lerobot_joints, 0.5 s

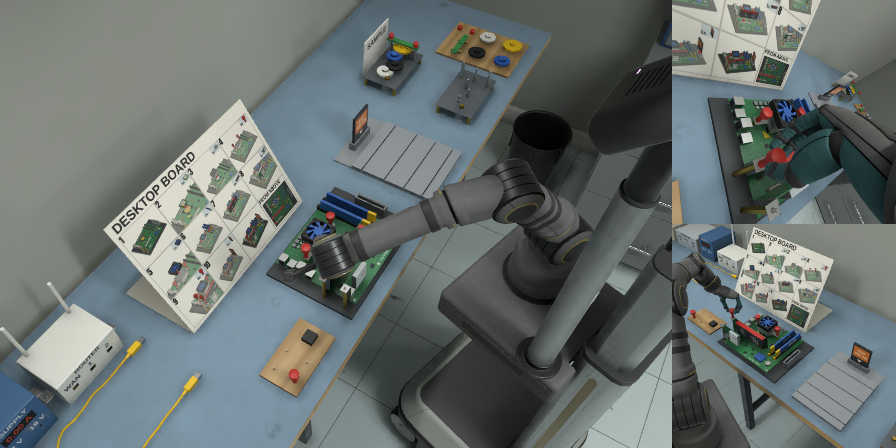R joints -75 32 -14 81 -29 77 110, 345 372 124, -1 1 -100, 79 -61 -1, 14, tips 12 25 104, 21 50 105, 4 52 105. Torso joints 523. Base. Camera -177 807 1157, 45 -41 -79, -67 -74 0
{"j1.pos": -74.9, "j2.pos": 31.9, "j3.pos": -13.6, "j4.pos": 81.0, "j5.pos": -29.2, "j6.pos": 76.6, "j7.pos": 109.7, "grip.pos": 17, "thumb_x.pos": 12.0, "thumb_y.pos": 24.8, "thumb_z.pos": 104.3, "index_x.pos": 20.8, "index_y.pos": 50.3, "index_z.pos": 105.2, "middle_x.pos": 4.4, "middle_y.pos": 51.9, "middle_z.pos": 105.2, "t1.pos": 523.0, "forward.pos": 0.0, "left.pos": 0.0, "turn_left.pos": 0.0}

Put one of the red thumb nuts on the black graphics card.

{"j1.pos": -73.9, "j2.pos": 40.1, "j3.pos": -15.1, "j4.pos": 68.5, "j5.pos": -23.3, "j6.pos": 90.0, "j7.pos": 119.3, "grip.pos": 0, "thumb_x.pos": 15.9, "thumb_y.pos": 34.9, "thumb_z.pos": 102.3, "index_x.pos": 19.6, "index_y.pos": 44.8, "index_z.pos": 103.6, "middle_x.pos": 5.4, "middle_y.pos": 49.0, "middle_z.pos": 104.3, "t1.pos": 523.2, "forward.pos": 0.0, "left.pos": 0.1, "turn_left.pos": 0.0}
